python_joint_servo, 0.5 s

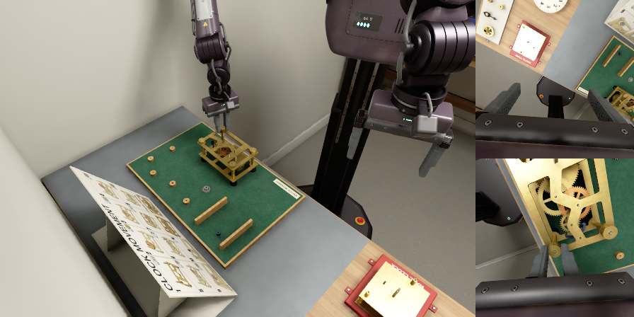R joints 3 102 -48 124 -45 -14 64, 252 -405 117, 0 -1 -100, 76 -65 0, 20. L joints 125 11 -120 79 -76 38 154, 540 62 407, 0 0 -100, 0 -100 0, 110. Torso joints 904. Base. Camera 999 -26 811, -64 -28 -71, -38 92 -2
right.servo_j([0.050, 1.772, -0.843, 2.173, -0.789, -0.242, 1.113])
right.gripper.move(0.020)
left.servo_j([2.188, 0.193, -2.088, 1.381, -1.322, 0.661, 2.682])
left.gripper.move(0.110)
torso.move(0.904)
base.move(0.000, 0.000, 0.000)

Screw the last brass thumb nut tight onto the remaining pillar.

right.servo_j([0.114, 1.766, -0.902, 2.176, -0.794, -0.250, 2.179])
right.gripper.move(0.000)
left.servo_j([2.189, 0.194, -2.087, 1.382, -1.322, 0.661, 2.682])
